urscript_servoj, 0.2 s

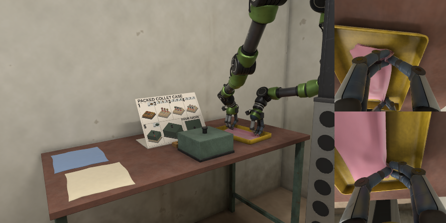R joints -12 -13 93 39 -75 94, 360 -99 29, 0 -3 -100, -1 -100 3, 0, tips 0 -5 142, 12 6 145, -12 7 145. L joints -29 35 28 44 -52 94, 555 -101 29, 0 3 -100, -1 -100 -3, 0, tips 0 3 141, 12 -9 144, -12 -7 144. Torso joints 832. Base. Camera -539 1105 474, 82 -53 -20, -55 -84 -4
servoj([-0.2104, -0.2258, 1.6276, 0.6749, -1.3044, 1.6397]) # right
rq_move(255) # right
set_thumb([0.000, -0.005, 0.142]) # right
set_index([0.012, 0.006, 0.145]) # right
set_middle([-0.012, 0.007, 0.145]) # right
servoj([-0.4977, 0.6185, 0.4932, 0.7615, -0.9151, 1.6389]) # left
rq_move(255) # left
set_thumb([0.000, 0.003, 0.141]) # left
set_index([0.012, -0.009, 0.144]) # left
set_middle([-0.012, -0.007, 0.144]) # left
set_torso([0.832])
set_base([0.000, 0.000, 0.0000])

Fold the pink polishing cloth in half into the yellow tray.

servoj([-0.2894, -0.2225, 1.6848, 0.6589, -1.3043, 1.7419]) # right
set_thumb([0.000, 0.013, 0.131]) # right
set_index([0.012, -0.009, 0.137]) # right
set_middle([-0.012, -0.009, 0.137]) # right
servoj([-0.4585, 0.4917, 0.7836, 0.6923, -1.0613, 1.7368]) # left
set_thumb([0.000, -0.013, 0.132]) # left
set_index([0.012, 0.003, 0.138]) # left
set_middle([-0.012, 0.009, 0.137]) # left
set_base([0.000, 0.000, 0.0002])
